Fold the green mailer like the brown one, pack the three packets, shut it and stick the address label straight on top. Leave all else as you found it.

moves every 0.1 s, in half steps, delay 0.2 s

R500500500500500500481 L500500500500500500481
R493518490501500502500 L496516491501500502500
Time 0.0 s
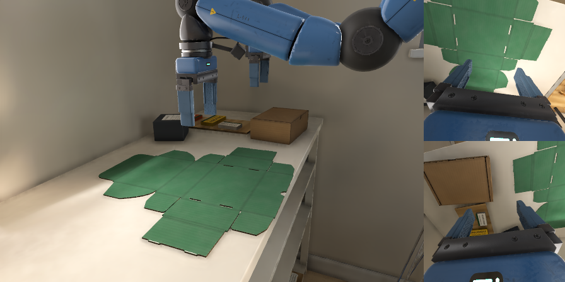C519 R538536499500600500455500411094e608501470 L491541409500600500456500410094e562501376

R481548472504500507462 L489542478504500507462
R473566461505498512500 L485558471505500512500
R472570459505498512460 L484562468505498512460
R472570461505500512469 L482562468507498512500
R472572461507500512465 L482560468507500512500
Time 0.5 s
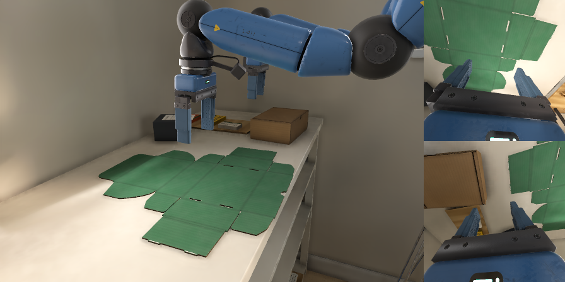C519 R533549492494600503456500410054e611505465 L488552403493600503457500410094e566506371

R472570461506498514500 L483560470505500512460
R472570461504498514475 L485560471505498512460
R472570461505498512500 L484560468505498512460
R473570461505498512500 L484560468505500512460
R481550472504500509500 L488544478506500510470
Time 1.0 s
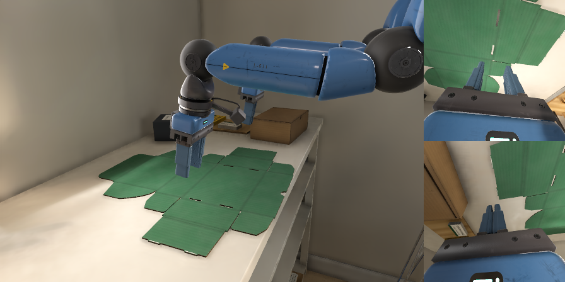C519 R525569481482598508457500410000e613507459 L484570395482598508457500410029e570510365

R491520487 L496518491
hold
hold
hold
hold
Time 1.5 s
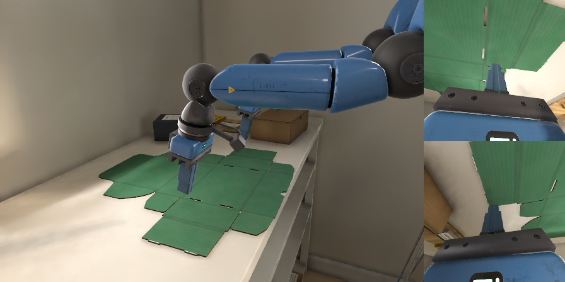C519 R522575477478597510457500410000e613507457 L482575392478597511457500410000e571511363

hold
B505504500
B512509501
L496502499 B519515501
B524518501
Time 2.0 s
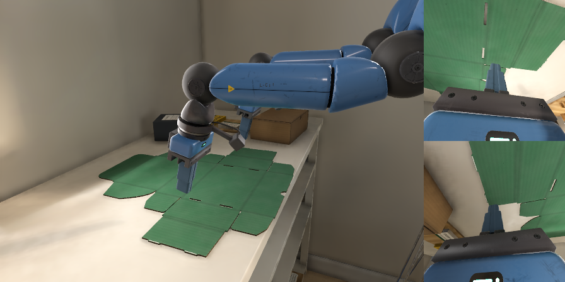C519 R519575476478597510458499409000e610507456 L479574391478597511458500409000e569511363

B526520501
B525519502
B520516501
B513510501
B505504500
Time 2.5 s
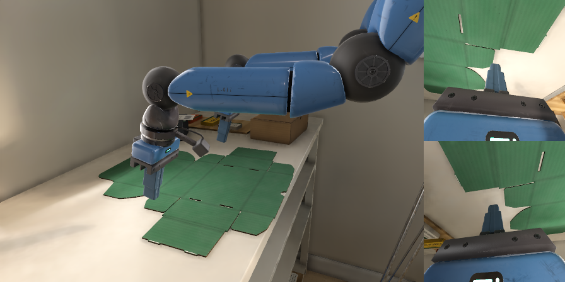C519 R501576472479597510458500409000e593507453 L462576387479597511458501409000e552510359

hold
hold
hold
hold
hold
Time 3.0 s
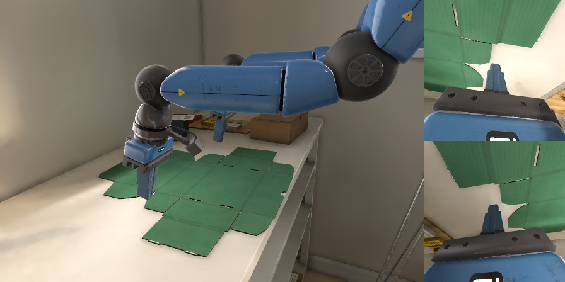C519 R502575472478597510458500409000e592507453 L462575387478597510458500409000e551510359

hold
hold
hold
hold
R506522502 L502520499
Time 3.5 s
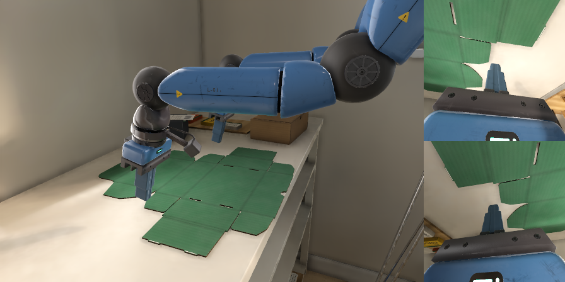C519 R501575472478597510458500409000e592507452 L461575386478597511458500409000e551511359

R506542500 L502542494
R504542499 L501542496
R500530500 L501530498
R500520500 L500520500
R502514501 L502514501
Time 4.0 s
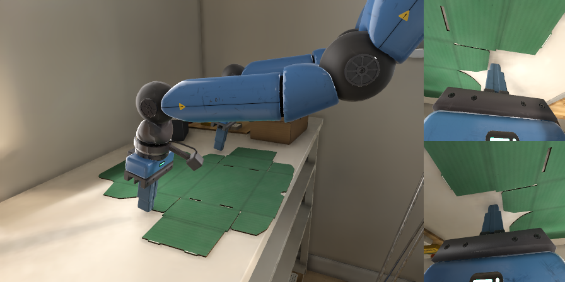C519 R502584472479597510458500409000e591507453 L462584386478597511458500409000e550510359

R502508501 L502508501
hold
hold
R499506496 L504506501
R498504491 L505506504
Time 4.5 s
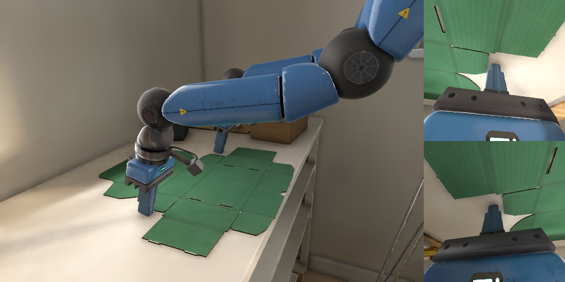C519 R502585472478597510458500409000e590506453 L461585386478597511458500409000e549510359

R497504487500500500500 L506504508
R496504486 L509504513
R494504486 L509504513
R492502485 L507504512
R495494488 L506494510
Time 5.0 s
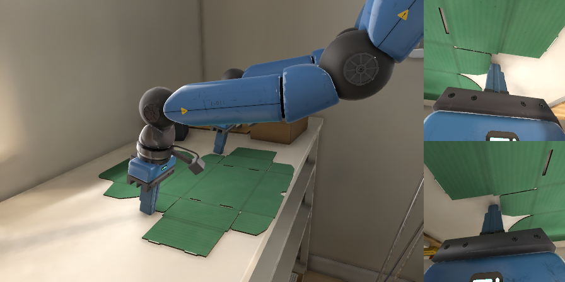C519 R501585470478597511458501409000e590506452 L463585387478597510458500409000e550510359

R494482490 L504482509
R493466488 L505470512
R494462486 L509466513
R499490496 L505492505
R503522505 L499522496
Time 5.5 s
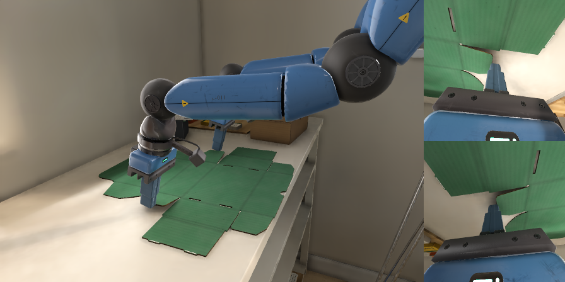C519 R500579469479597511458501409000e591507451 L463579388477597510458499409000e552511359

R504534509 L496532493
R502526507 L495526495
R498512499 L499514502500500500500
R494500490 L506502510
R495490488495500503500 L507492510505500497500
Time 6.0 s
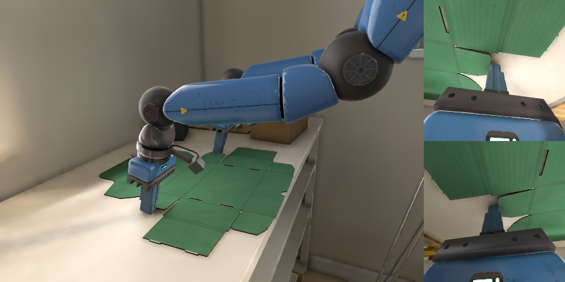C519 R501585470478597510458500409000e590506452 L462585387478597510458500409000e550510359

R495480488488500507500 L507482512512502493500
R495476488476500510500 L508478515522502489500
R494476486469500514500 L510478517531500486500
R491480481464500517500 L512482518536502483500
R489484478462500518500 L513486520538502482500
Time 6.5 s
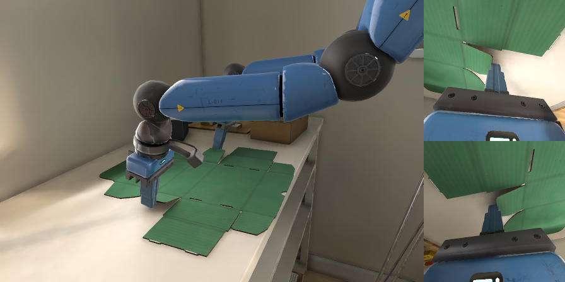C519 R500580468472596496458484411000e593508454 L463580389484596524459515410000e549510357

R489490474464500519500 L514492525536502481500
R485496467466500517500 L518498532535502481500
R481490465473500513500 L515490535529500487500
R479484457481500509500 L519484543519500491500
R477484448493500504500 L525484551507500496500
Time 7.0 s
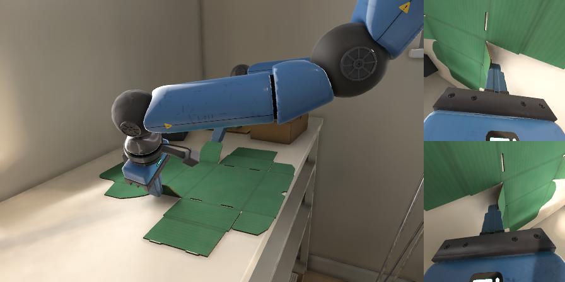C519 R497577461458585468463452421000e596509457 L467577396498585553463549421000e545508354

R478490446505500497500 L528488554495500503500
R477504448512500493500 L527504553488500507500
R478518452517500492500 L522520548483500508500
R481528464517500492500 L517530536483500508500
R488532476512500493500 L512532524488500507500
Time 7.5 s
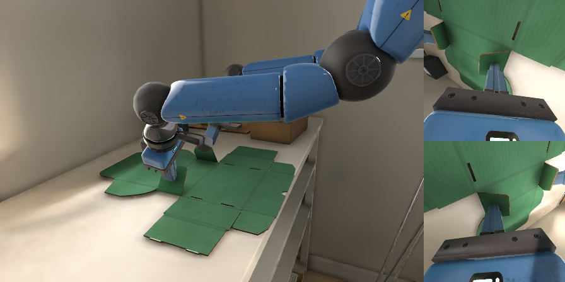C519 R490578446461588473462458418000e591507452 L474578411495588547462542418000e551510359

R494524486507500498500 L506524514
R498516493 L504516507498500501500
hold
R501496498501500498500 L502494501
R502452501508500494500 L501452498491500502500
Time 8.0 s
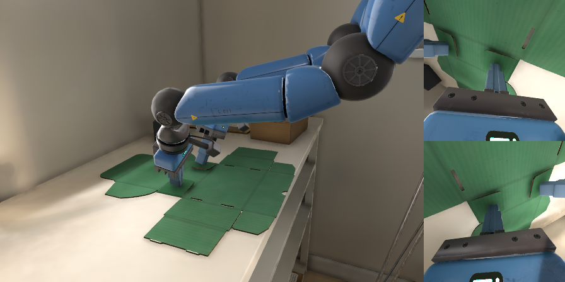C519 R489582443462590477461463416000e586504449 L475582414493590543461537416000e552511362

R509410505517500492500 L501412490482502505500
R547416509516498486500 L522416458478502504500
R588444512512498479500 L548444426476502497500
R614470517509498476500 L561470403477504492500
R625488521507496477500 L563486389478504490500
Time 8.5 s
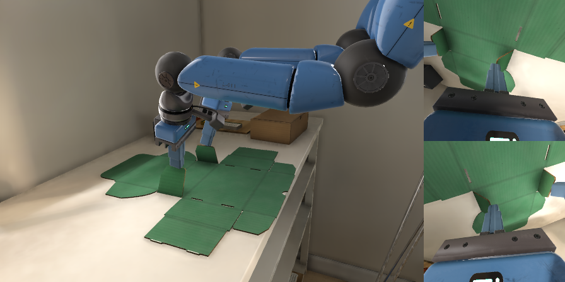C519 R498566445473595487459477412000e594509447 L480566405492596528459523412000e559514360

R629498522505496476500 L564496385479502488500
R627504521505496474500 L564504389479502488500
R620526515508498477500 L566528398479504492500
R610552506509498484500 L567552411480502496500
R599574497510498488500 L567572425484500500500
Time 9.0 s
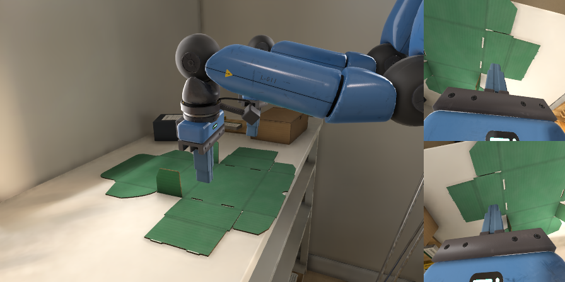C519 R532567450493600493458491410000e615518446 L497567376501600510458509410000e574520352

R581580492510500493500 L560580442487500503500
R547552495507500496500 L536552469
R515518498 L511518491498500501500
R500502500 L498502499
hold
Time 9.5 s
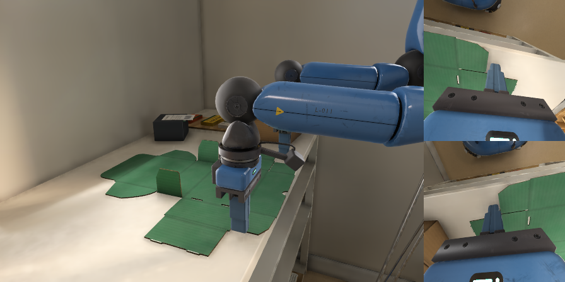C519 R549581449499600500458500409000e629521445 L510581364500600500458500409000e588522348

hold
hold
hold
R500498500
R500498500 L500498500
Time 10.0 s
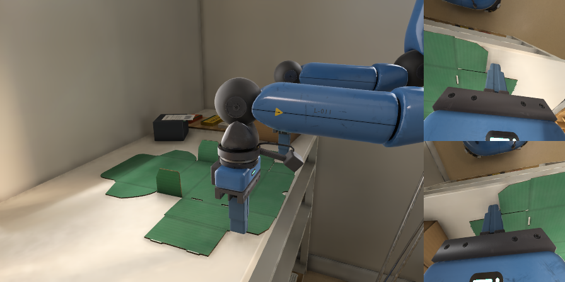C519 R549581449500600500458500409000e629521445 L509581364500600500458500409000e588522348

hold
hold
hold
R502518499 L506520502
R502536499 L510536503
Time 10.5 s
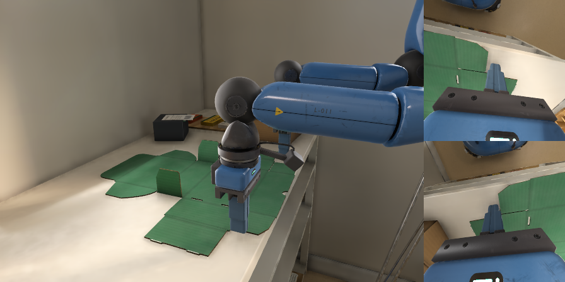C519 R549581449500600500458500409000e629521445 L509581364500600500458500409000e588522348

R501526496 L509526507
R496508491 L506508510
R493504488500500500500 L505506512
R494504486 L506504514
R494494490 L505496512
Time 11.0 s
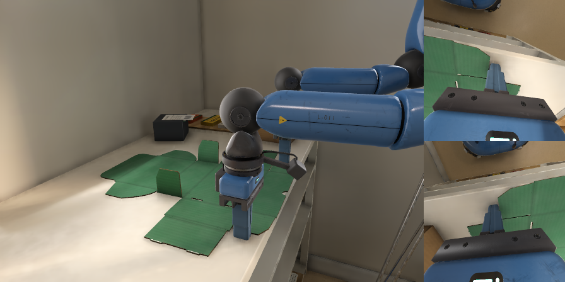C519 R549586448500600501458501409000e628521444 L511585365499600500458499409000e589522348

R494482490 L504484509501500498500
R493468488498500501500 L505468512
R494464486 L509466513
R498490493 L505492504
R503520505 L502524494
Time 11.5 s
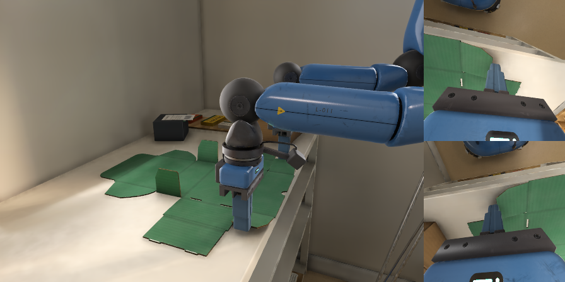C519 R548580447500600501458502409000e628521444 L511580367499600498458498409000e589522348

R504532507 L498534493
R503526505 L495528495
R499514498 L499514502
R494502490 L506502510502500501500
R493492488495500503500 L507492512507500498500
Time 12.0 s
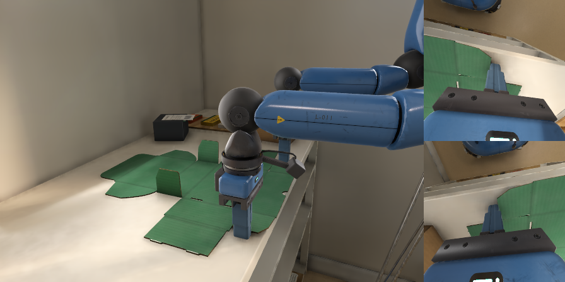C519 R549586448500600500458500409000e629521444 L511585365500600499458499409000e588522348

R493482488486500506500 L505482512512500493500
R492476485476500510500 L506478514522500488500
R492474483469500514500 L508478517531500486500
R489476480464500519500 L511480520538500484500
R488482476462500518500 L512484524538500482500
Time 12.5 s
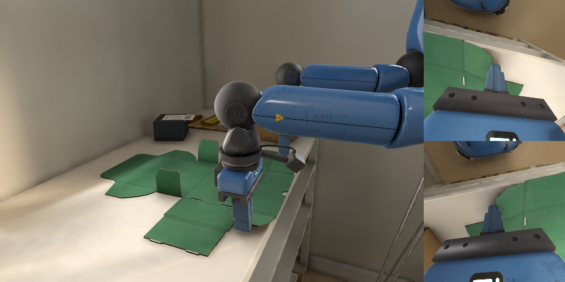C519 R548581446494599486458485410000e631521445 L511581367506599514459515410000e587522348

R487490471462500518500 L515492529538500482500
R483496464464500517500 L517498534536500483500
R479490463473500513500 L516492538529500487500
R479484457481500509500 L520484545519500491500
R477484448493500504500 L527484551507500496500
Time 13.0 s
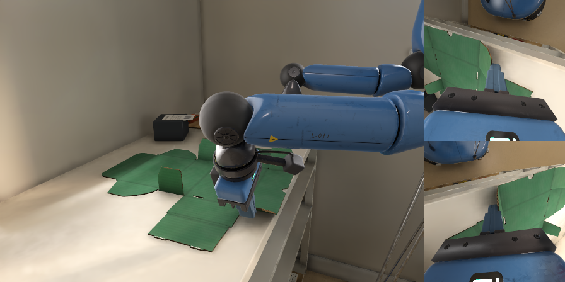C519 R544577438479587455463450421000e634522445 L515577376521587545464550421000e583521347

R478490446504500499500 L528490554496500501500
R477504448512500495500 L525506551488500507500
R478518454517500492500 L522520546483500508500
R481528464517500492500 L517530536484500506500
R486530475512500493500 L509532526488500507500
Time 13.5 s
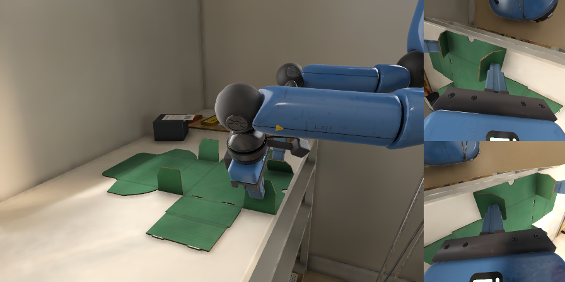C519 R538578425482590461462457418000e629521444 L522578389518590539462543418000e589522348

R493526488 L506526514
R497516495 L505516505
R501508498500500500500 L501508502500500500500
R501498498502500499500 L502494501498500499500
R502454501509500496500 L501452498491500504500
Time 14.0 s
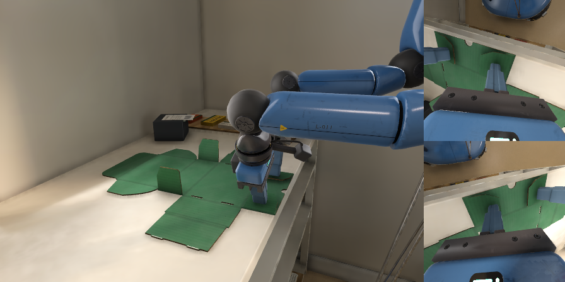C519 R536583421485593466461463416000e625520443 L523583392515593533461537416000e590522348

R503410511517500492500 L490410491483500508500
R505414549520502495500 L464414465484500512500
R506444589521502500500 L436442440487498515500
R507470614520502502500 L418470423489498516500
R508486627517502505500 L408486414491498516500
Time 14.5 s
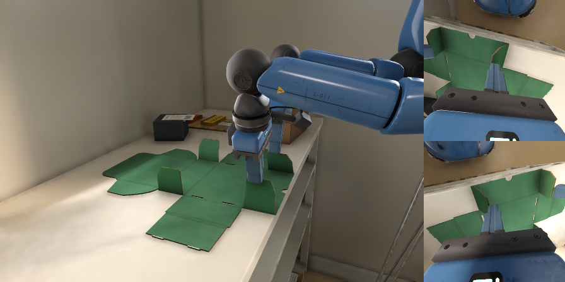C519 R537566431487597480459477412000e624520444 L516566385507597523459523412000e587522349

R509492631517502505500 L405492411493498517500
R509496631517502505500 L405496411493498517500
R504512626520502504500 L407512416491498516500
R498536616520502502500 L410536427489498518500
R487570590519502499500 L422570453486500513500
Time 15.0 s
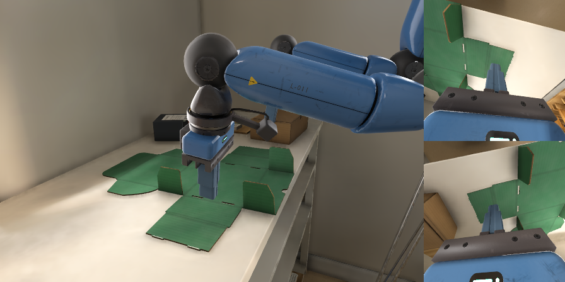C519 R539567469482598498458491410000e625520448 L488567360490598515458510410000e575520348

R481592561516500496500 L440592477485500510500
R487564532511500497500 L467564491
R497522512
R501502502502500501500 L501500498
hold
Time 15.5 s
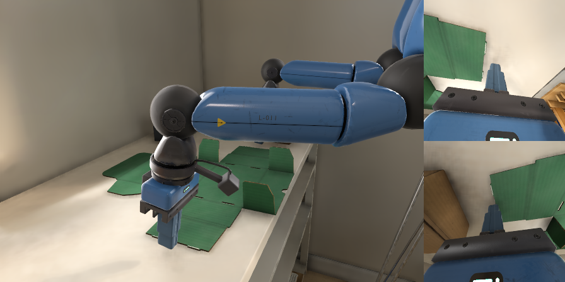C519 R535581480484598508458500409000e621519450 L477581355485599507458500409000e567518348

hold
hold
L498502501
R498502501 L498504501
hold
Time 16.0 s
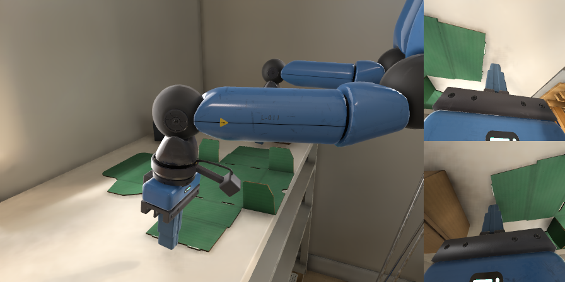C519 R536581480484598508458500409000e621519450 L478581355484598507458500409000e567518348

hold
L500498500
hold
R501510504 L500508506
R503528513 L499526518
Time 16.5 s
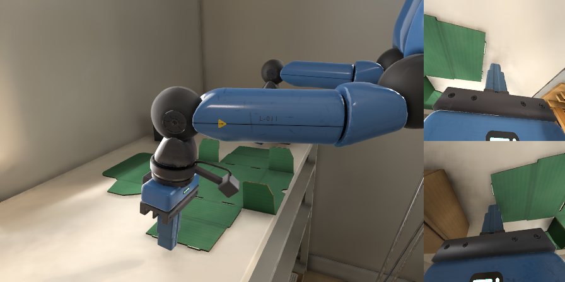C519 R535581480484598508458500409000e620519450 L478581355484598507458500409000e567518348

R501530513 L500530523
R498514501 L503516518
R493506494500502500500 L506508516500502500500
R493506488 L506508516
R493502488 L504504514
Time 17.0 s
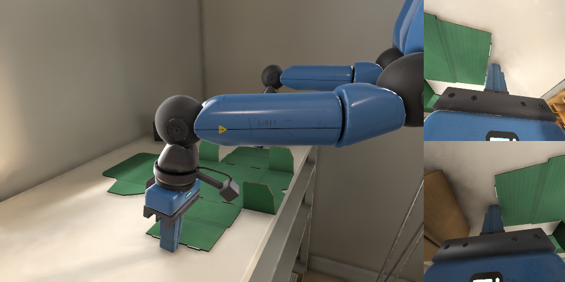C519 R536585482484598508457501410000e619519451 L478585358484598507457499410000e566518349

R494494492 L504496509
R494478492 L502480507
R494458490 L504460507
R498470491
R502506499 L502508499
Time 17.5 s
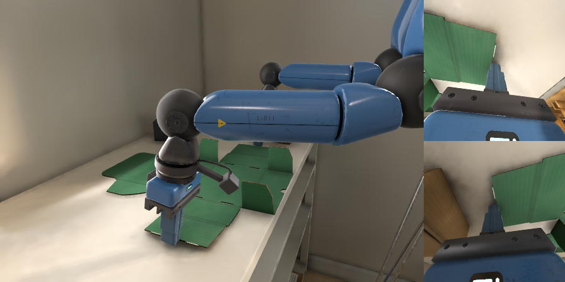C519 R535581481485598509457501410000e620519451 L478581360484598506457499410000e567518349

R503530505 L500530494
R502532509 L496532493
R499520504 L497522495
R496508493 L503508505
R495498488 L506500510
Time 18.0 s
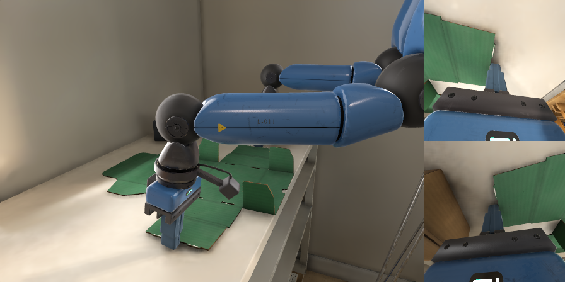C519 R536585482485599508457500410000e620519451 L478585359484599507457500410000e566518349

R495490488 L504492507
R493476490 L502478507502500499500
R493464490495498503500 L506466510505500497500
R494458486490498506500 L510460515510500494500
R493458479481500509500 L513460520519500491500
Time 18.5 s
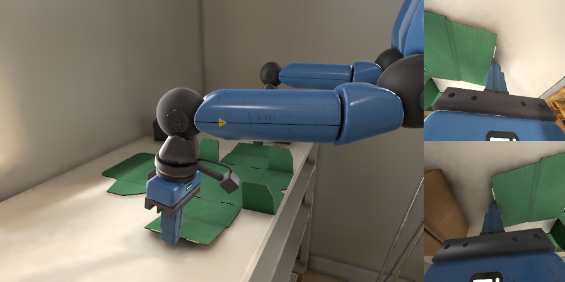C519 R535581480484598507457500410000e620519451 L478581360484598507458500409000e567518349

R489464472473500513500 L515464527527500487500
R483472464469500514500 L519472536532502484500
R479480457467500515500 L522480541533502485500
R478486454467500515500 L522488546532502484500
R478478452474500511500 L522480548525500486500
